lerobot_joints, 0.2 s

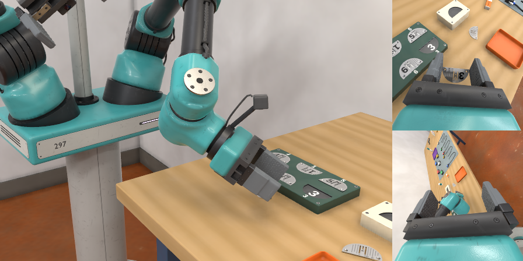R joints -6 2 119 69 -14 140, 552 -285 346, 89 1 -45, -31 -72 -63, 94. L joints -27 65 75 83 -60 117, 752 -36 68, 76 43 -49, 48 -88 -3, 57. Camera 1185 -572 428, -71 60 -37, 64 77 1
{"right_j1.pos": -5.6, "right_j2.pos": 2.2, "right_j3.pos": 118.9, "right_j4.pos": 69.2, "right_j5.pos": -14.3, "right_j6.pos": 139.9, "right_grip.pos": 100, "left_j1.pos": -27.5, "left_j2.pos": 64.8, "left_j3.pos": 74.6, "left_j4.pos": 83.0, "left_j5.pos": -59.7, "left_j6.pos": 116.5, "left_grip.pos": 60}

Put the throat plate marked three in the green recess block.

{"right_j1.pos": -5.6, "right_j2.pos": 2.2, "right_j3.pos": 118.9, "right_j4.pos": 69.2, "right_j5.pos": -14.3, "right_j6.pos": 140.0, "right_grip.pos": 100, "left_j1.pos": -27.0, "left_j2.pos": 66.6, "left_j3.pos": 70.5, "left_j4.pos": 87.1, "left_j5.pos": -65.8, "left_j6.pos": 117.0, "left_grip.pos": 48}
